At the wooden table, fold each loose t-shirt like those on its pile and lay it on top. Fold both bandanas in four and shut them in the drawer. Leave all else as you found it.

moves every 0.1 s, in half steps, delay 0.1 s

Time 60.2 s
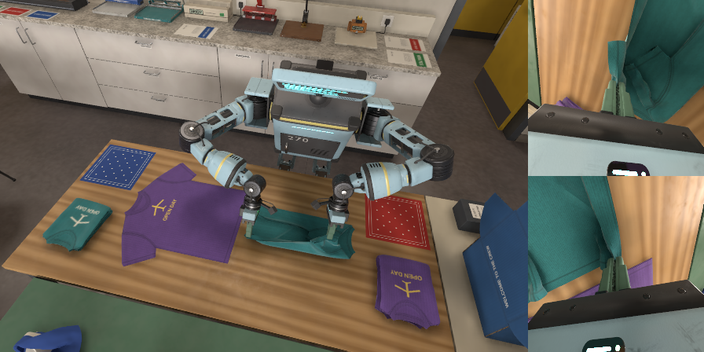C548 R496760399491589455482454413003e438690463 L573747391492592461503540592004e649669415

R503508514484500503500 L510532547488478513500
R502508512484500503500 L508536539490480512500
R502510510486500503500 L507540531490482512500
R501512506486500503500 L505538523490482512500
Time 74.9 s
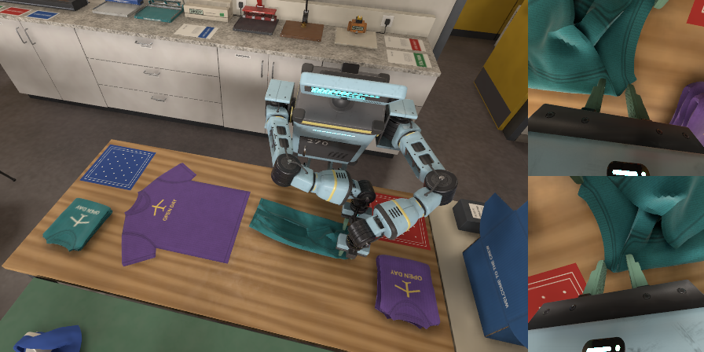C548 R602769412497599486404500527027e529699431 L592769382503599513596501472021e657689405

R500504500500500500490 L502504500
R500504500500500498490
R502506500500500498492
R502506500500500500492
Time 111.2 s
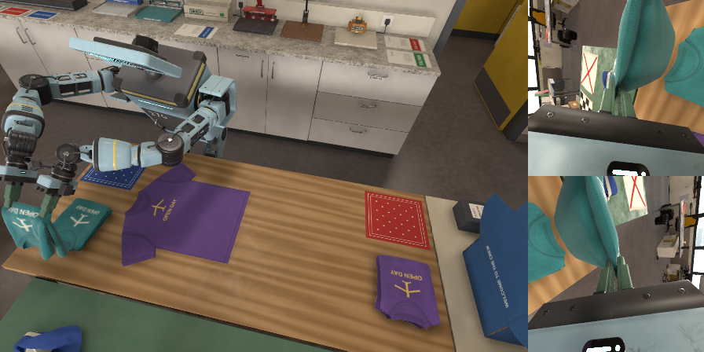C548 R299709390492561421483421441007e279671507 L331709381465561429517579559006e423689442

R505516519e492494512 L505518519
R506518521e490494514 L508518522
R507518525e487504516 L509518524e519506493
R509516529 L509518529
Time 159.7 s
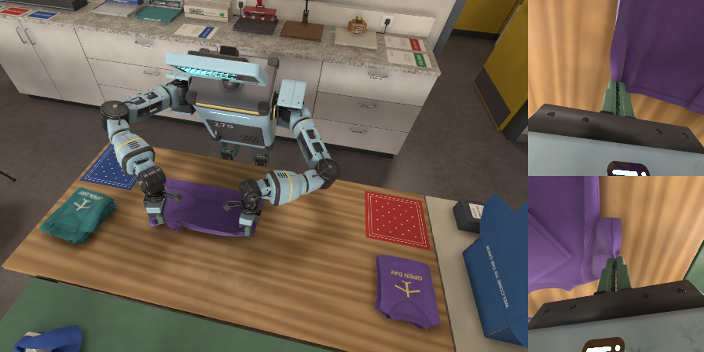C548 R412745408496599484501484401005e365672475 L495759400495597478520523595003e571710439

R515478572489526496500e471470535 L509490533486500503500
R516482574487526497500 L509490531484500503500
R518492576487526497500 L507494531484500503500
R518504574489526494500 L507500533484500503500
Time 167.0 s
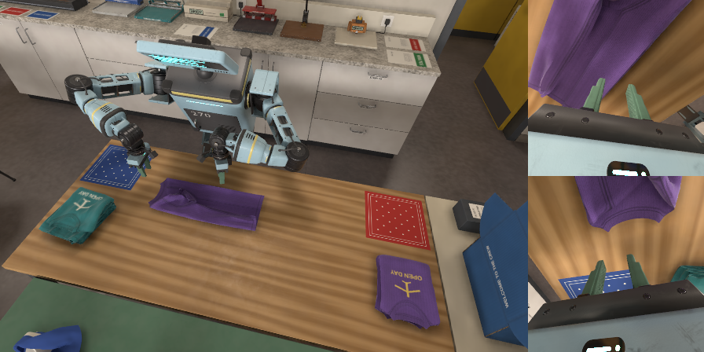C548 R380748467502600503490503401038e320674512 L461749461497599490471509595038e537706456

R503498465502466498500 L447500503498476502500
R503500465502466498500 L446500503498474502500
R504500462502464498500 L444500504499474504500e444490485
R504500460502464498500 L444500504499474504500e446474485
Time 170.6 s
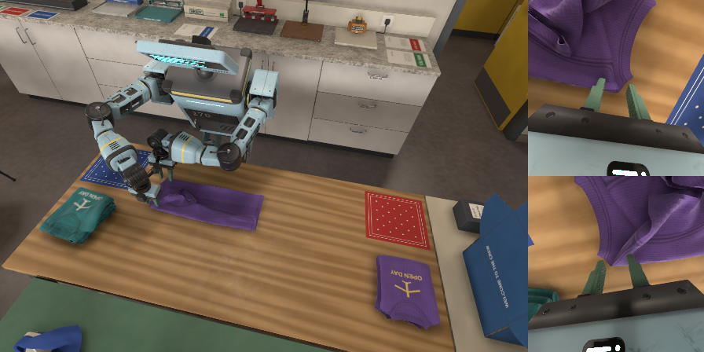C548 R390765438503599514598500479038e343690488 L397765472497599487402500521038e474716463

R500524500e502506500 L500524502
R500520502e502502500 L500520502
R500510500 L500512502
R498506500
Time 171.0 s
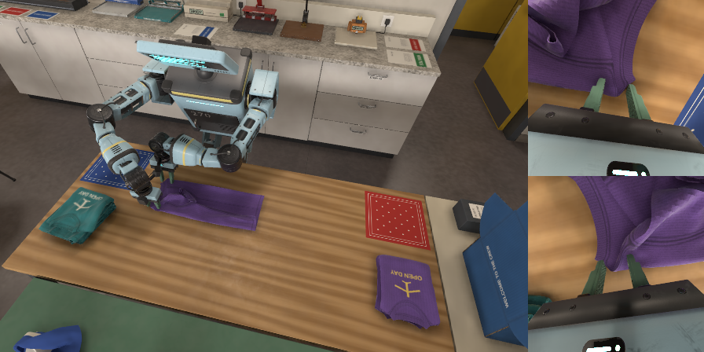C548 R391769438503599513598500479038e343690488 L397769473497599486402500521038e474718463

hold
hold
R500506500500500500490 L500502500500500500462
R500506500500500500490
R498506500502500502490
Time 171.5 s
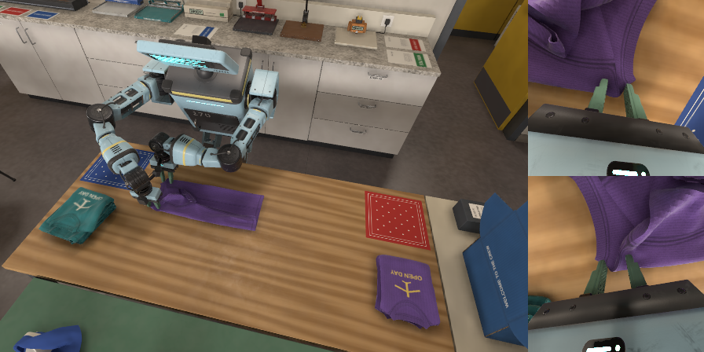C548 R391769438503599513598499479028e343691488 L398769473497599486402500521015e474718464

R497506503502500502490
R497506503500500502490
R496506501500500502491
R496506501500500500493
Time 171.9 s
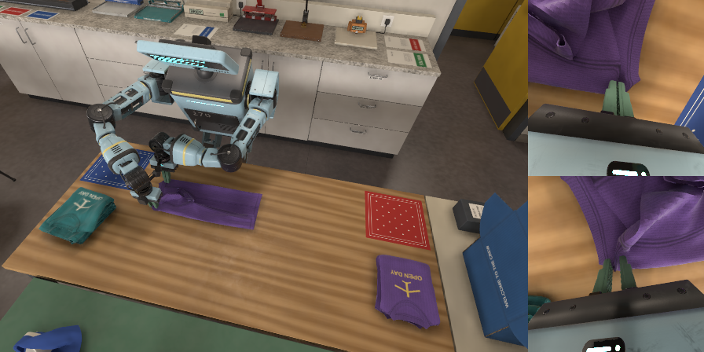C548 R391769438503599513598500479009e343691488 L398769473497599486402500521002e474718463

hold
hold
hold
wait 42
R498490500501500504500 L502488500
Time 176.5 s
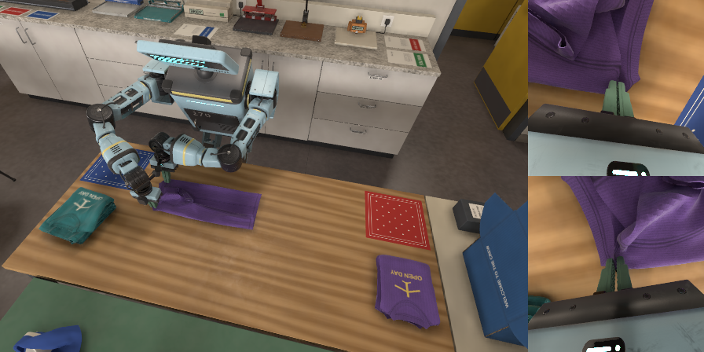C548 R391769438504599513598499479006e343691488 L398769473497599486402500521002e474718463

R500476500 L504472499500500502500
R504462499501500504500 L504460499501500504500
R506454499501500504495 L506456499501500504500
R510446498501500504500 L510448498501500504500
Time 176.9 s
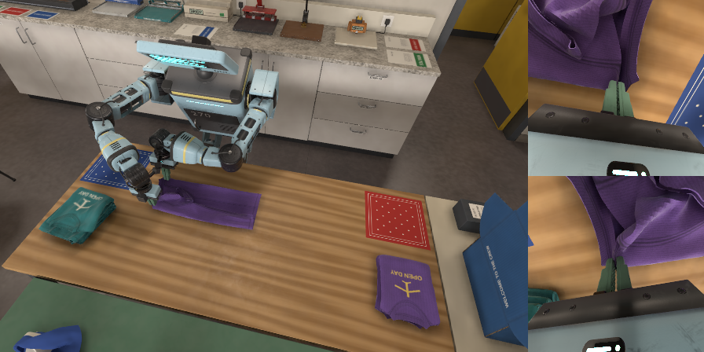C548 R391761438501599513598502479004e344687488 L398761473495599487402498521002e476715462

R514444497503500505500e515466493 L514446497501500504500e517474484
R522444495503500505500e524462489 L520444496501500506500e524474480
R529446494502500508500 L527444494502500508500e534466476
R533448493502500508500 L535448492504500507500e543454472
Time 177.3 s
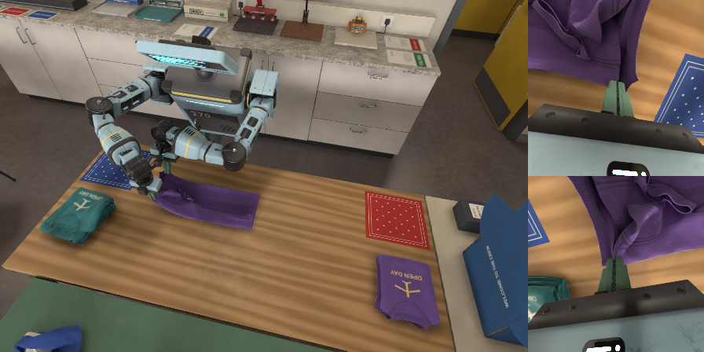C548 R396749437496599515597507479004e349679486 L403748472490599487402493521002e481709457

R539450492502500508500 L539452492504500507500
R541456491502500508500 L541456489502500508500
R541458491502498508500 L541460489501500506500
R537462492501500506500 L537464492501500506500
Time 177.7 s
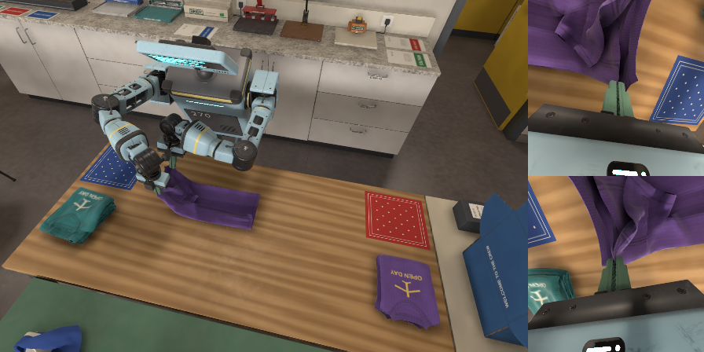C548 R405739435490598516597513480004e358674482 L412738470484598489403487521002e491703453

R533468493501500506500 L533468493501500506500e539476490
R527472494501500506500 L527472494501500504500e538462488
R523476495501500504500 L523478495503500503500e533470491
R514488497 L514488497e518490496
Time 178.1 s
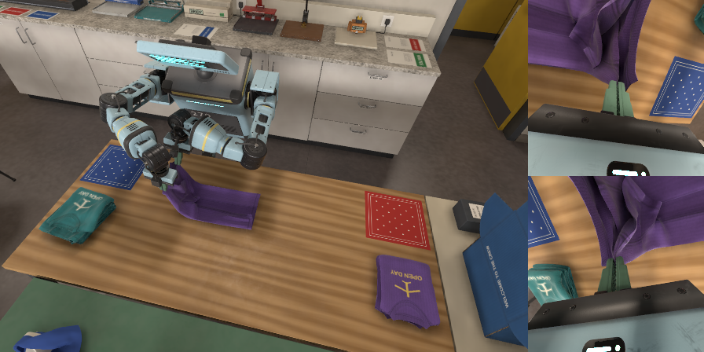C548 R411732434487598517596517479004e366672480 L418732468481598490404483521002e500698451

hold
hold
hold
R500500500500500502500
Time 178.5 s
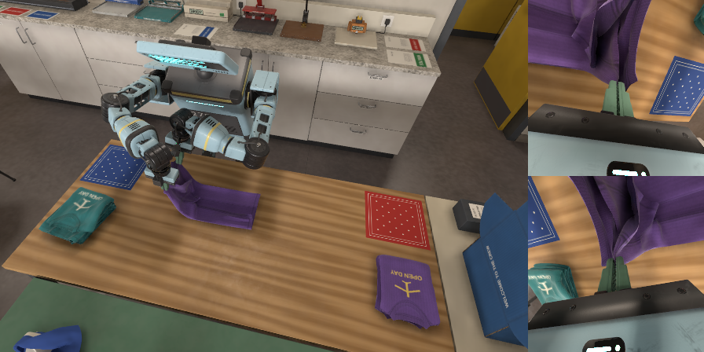C548 R411732433487598517596517479004e367671480 L418731468481598490404483521002e500697451

hold
hold
hold
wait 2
B500502500
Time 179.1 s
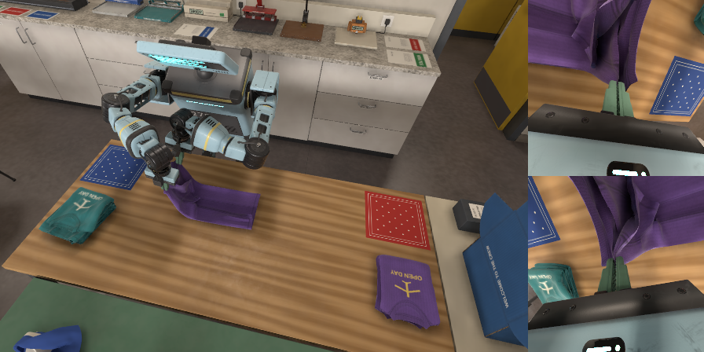C548 R411732433486597517596518479004e367671480 L418732468481598490404483521002e500697451

B500506500
B500510500
B500515500
B500519500
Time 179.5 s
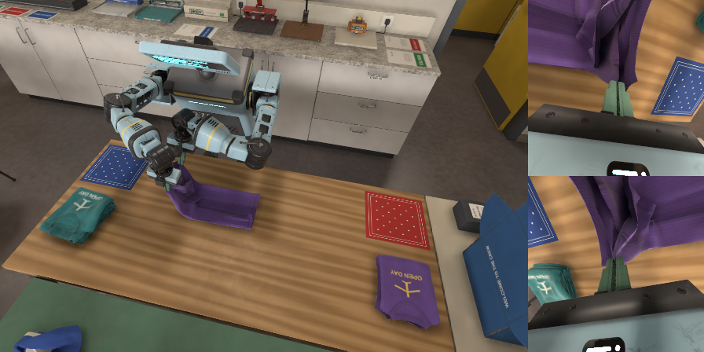C548 R415732432486598517596517479004e371671479 L422732467481598490404483521002e504697450

B500523501
B500526501
B500530500
B500532500
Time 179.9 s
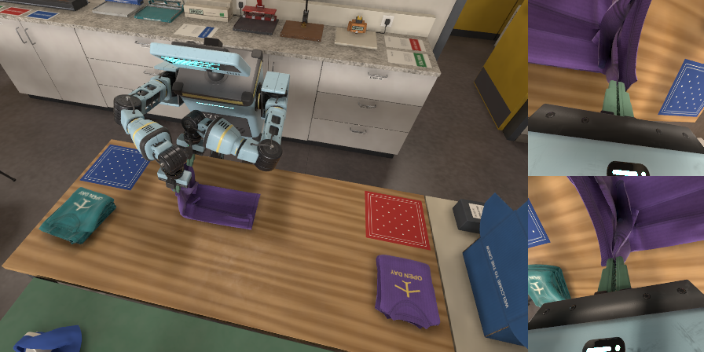C548 R427732430486598517596517480004e382671477 L434732465481598490404483520002e515697448

B500534501
B500536501
B500537500
B500536500
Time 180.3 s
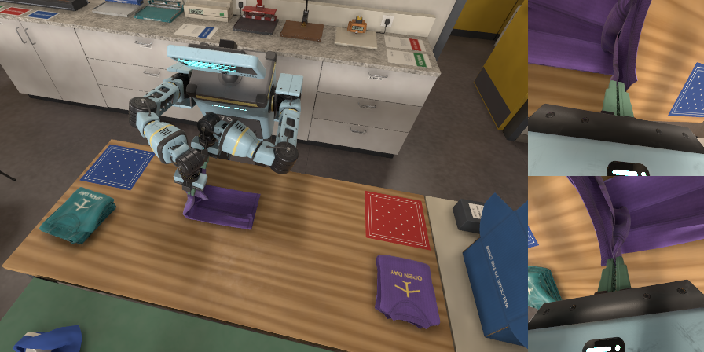C548 R443732427486597517596518480004e398671473 L449732462481598490404483520002e531697444

B500536501
B500535501
B500534500
B500532500
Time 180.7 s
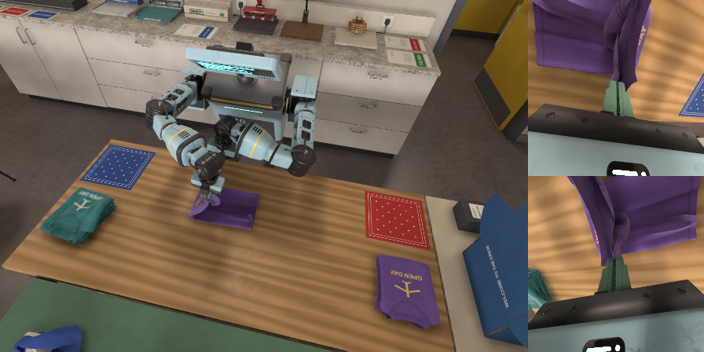C548 R458732423486597517596518480004e413671470 L465732458481598490404483520002e547697441

B500529501
B500525501
B500522500
B500518500
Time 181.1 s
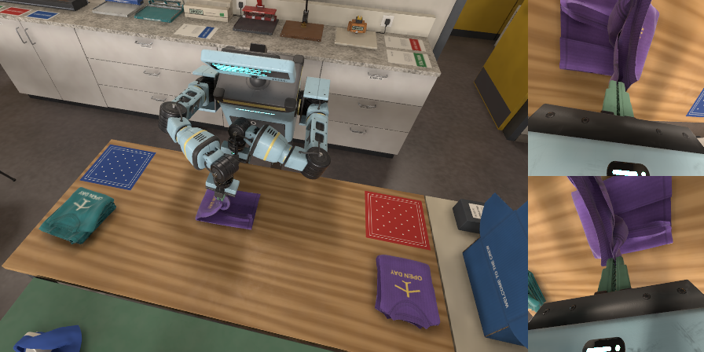C548 R470732421486597517596518480004e425671468 L477732456481598490404483520002e558697439

B500513500
B500508500
B500504500
hold
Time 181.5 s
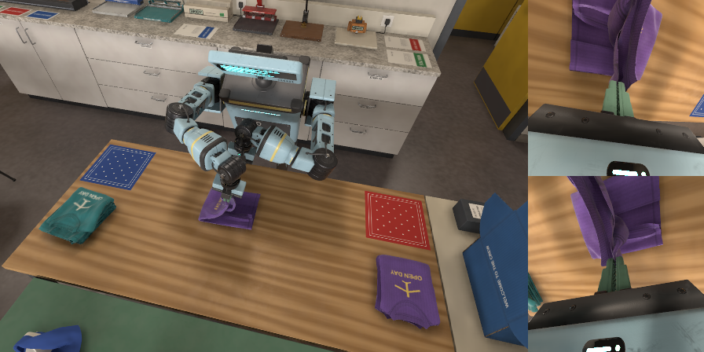C548 R474732420486597517596518480004e429671467 L481732455481598490404483520002e562697438

hold
hold
hold
hold
R508508498 L508508498501500504500
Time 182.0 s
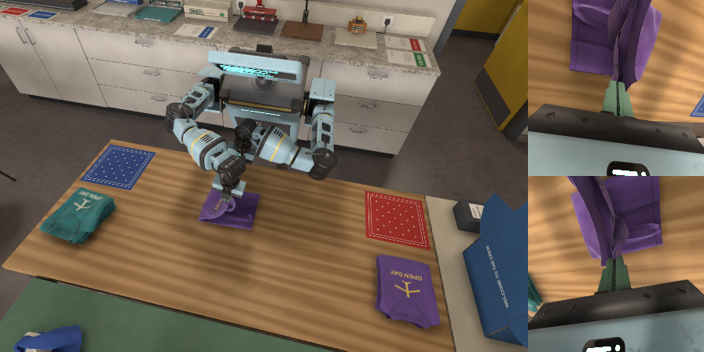C548 R474732420486597517596518480004e429671467 L480732455481598490404483520002e562697438

R518518496500500502500 L516518497501500506500
R525524495 L524524495502500508500
R527526494501500504500 L527526494502500510500
R529530494 L529530494502500512500
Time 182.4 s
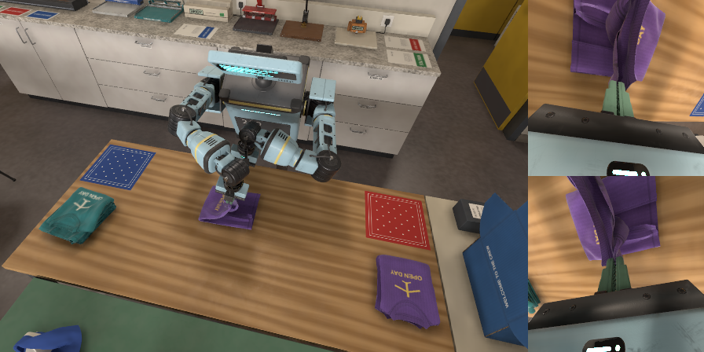C548 R478736419485597518596519480004e434675465 L484736454476597491404478520002e570702438

R531534494501500504500 L531534494502500512500
R531538494 L533538493503500514500
R531542494499500504500 L531542494503500514500
R527544494499500506500 L527544494503500514500
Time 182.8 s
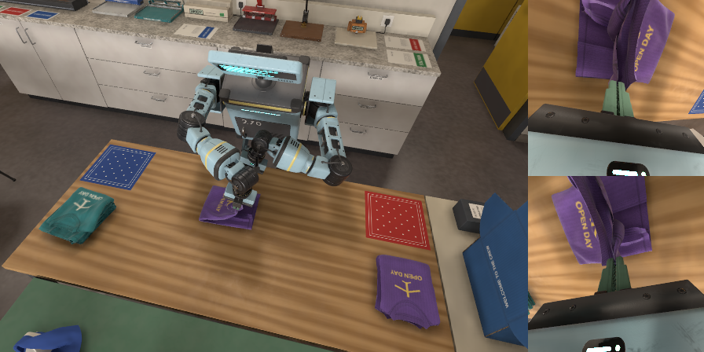C548 R484744418482597518596521480004e443680463 L491743453467594493407468519002e584711441

R524544497501500506500e546522495 L525544495503500514500
R520544498501500506500 L522546496503500516500
R518544496502500508500 L516546497503500514500
R514542497502500508500 L514542499502500512500
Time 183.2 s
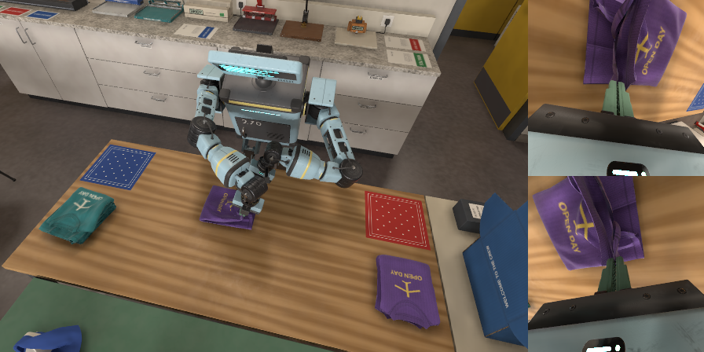C548 R490753417478596519594526480004e452686463 L496754452457590495411458518002e596719447

R512538498501500506500 L512538498502500512500e539518522
R510532498499500504500 L510532498502500510500
R508526498499500504500 L508526498502500508500
R504514501 L504516499
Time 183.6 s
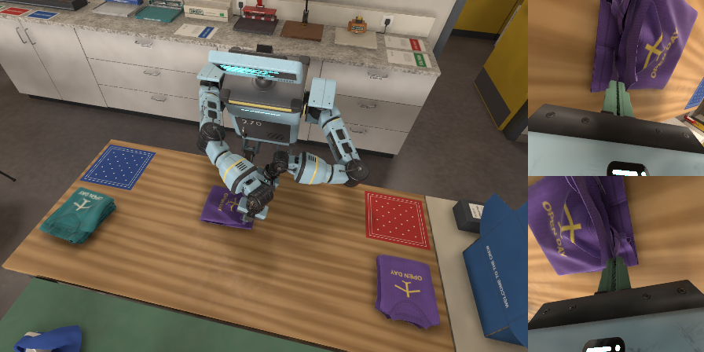C548 R492761417474595519593530480004e459692463 L499761452450586496415451518002e603723451

L502506500500500502500
hold
hold
hold
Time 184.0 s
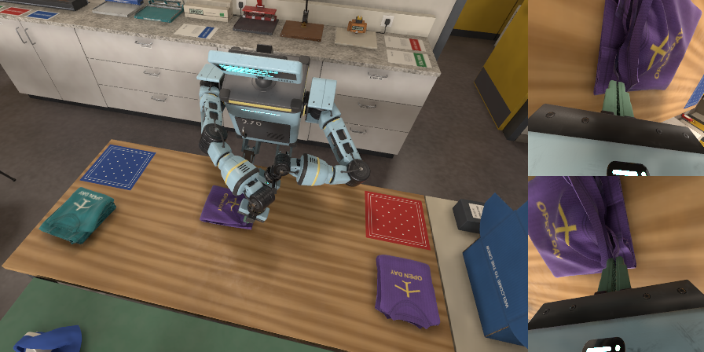C548 R493762417473594519593531480004e459692463 L499763452449586497415450518002e604723452

hold
L498500500
hold
L498500500
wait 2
R502502498502500498512 L502500500500500498512
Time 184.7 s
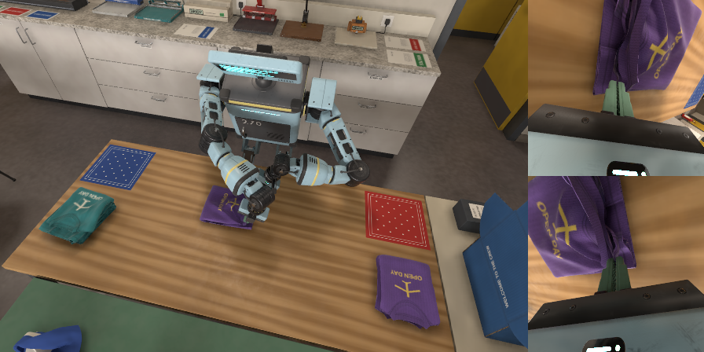C548 R492762417473594519593531480004e459692463 L499763452449586497415450518002e604723452

R504504497 L504500499499500496500
R504502499499500496500 L504502499499500494500
R506500499 L506502499498500492500
R510500498499500494500 L510500498498500490500
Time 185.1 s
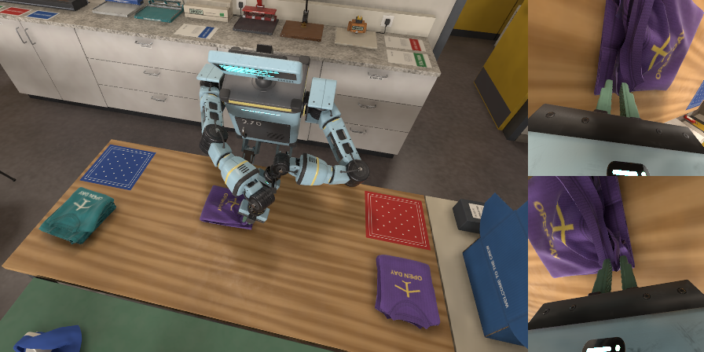C548 R493763416475595519594528480016e459693463 L500763451452587496414453518014e603723451

R518502496498500490500 L514500497498500488500
R522502496497500486500 L520502496497500484500
R525502495497500486500 L524502495496500480500
R529500494497500484500 L525502495496500478500
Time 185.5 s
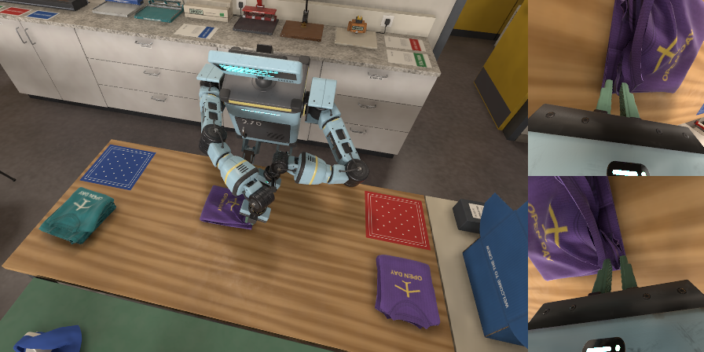C548 R497763416483597518596521480016e458693463 L503763451461592494409463519014e601720449

R529494494496500482500 L527498494496500478500
R519478494497500484500 L524488495496500478500
R507464496497500486500e473472497 L516474499496500478500
R502460498497500486500 L508462500496500480500
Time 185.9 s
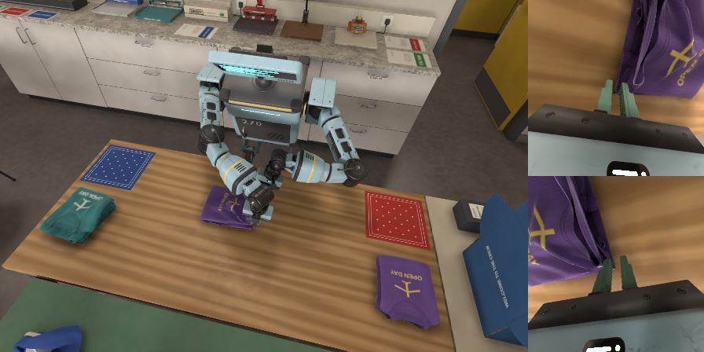C548 R502760414494599516597509480016e455691463 L509761450476597491404479520014e597716446

R496460499498500488500 L502454502496500482500
R496464501498500492500 L498456502497500484500
R498470500499500494500 L498464502498500488500
R500486500 L500480502
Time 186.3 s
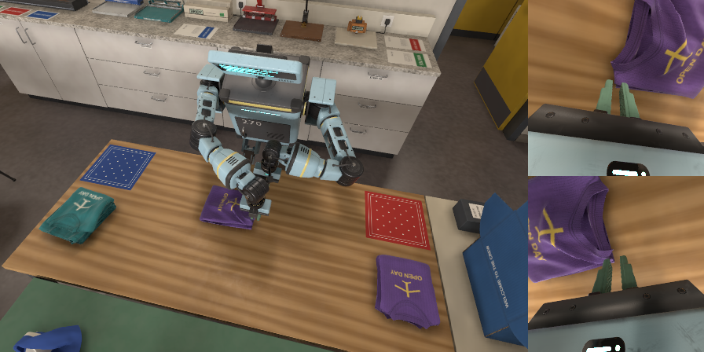C548 R502751414502599514598501479016e448686463 L509752450489599488403491521014e590709442

L500494500
hold
R500500500
hold
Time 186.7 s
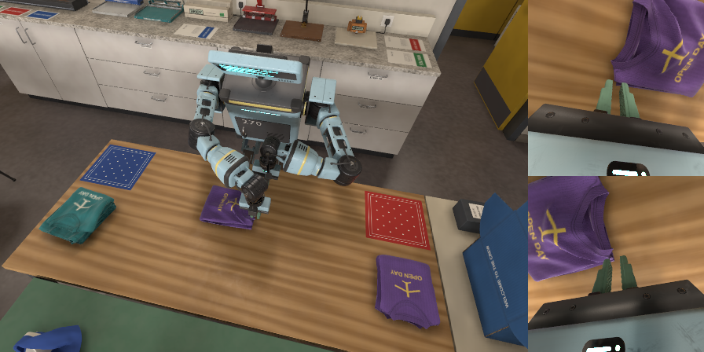C548 R502750414503599514598500479016e448686463 L509750450490599488402493521014e589709442

B500496500
B500489500
B500482500
B500476500
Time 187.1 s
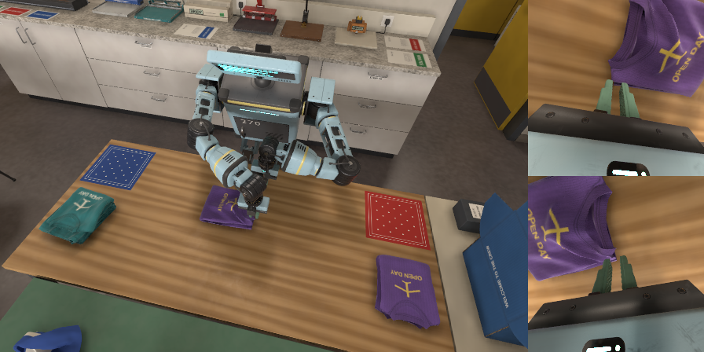C548 R498750415502599514598500479016e444686463 L505750451490599488402492521014e585709442

B500471500
B500469500
B500468500
B500469500
